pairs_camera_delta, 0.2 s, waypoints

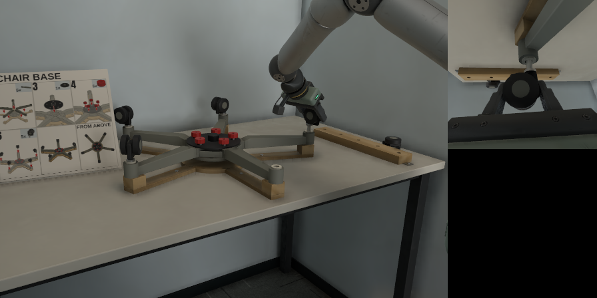R 275 -101 1315, 52 53 67, -68 -22 70, 51. Camera 427, 1 -95 -30

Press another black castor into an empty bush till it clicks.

position x=+0 y=+10 z=+3 grip=-10
